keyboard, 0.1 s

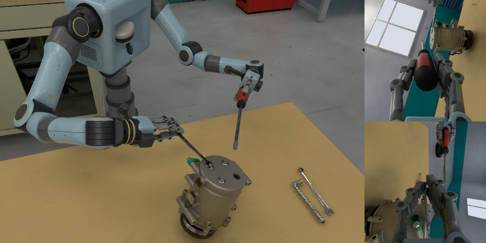R -9 577 630, 78 39 48, 38 -92 13, 5. L 212 600 828, -37 -12 -92, -27 96 -2, 30. Camera 824, 1 65 76, 100 -1 0

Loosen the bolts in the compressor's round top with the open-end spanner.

R> d4 f4 w7 k1 e1 l1 x5 L> d1 f2 w6 x29
